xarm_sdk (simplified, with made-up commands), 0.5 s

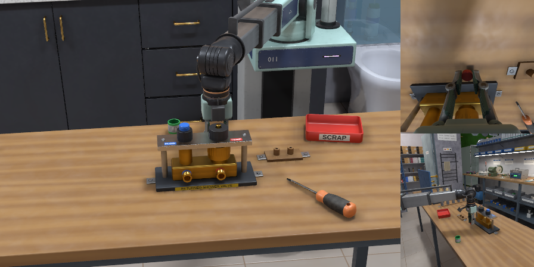R 742 -322 41, 0 0 -100, 0 100 0, 23. Base. Camera 2130 -461 798, -89 6 -46, 8 100 -2
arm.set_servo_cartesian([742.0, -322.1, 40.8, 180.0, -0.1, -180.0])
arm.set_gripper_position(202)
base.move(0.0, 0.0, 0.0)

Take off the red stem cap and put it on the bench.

arm.set_servo_cartesian([741.7, -322.1, 17.3, 180.0, 0.0, -180.0])
arm.set_gripper_position(354)
base.move(0.0, 0.1, 0.0)
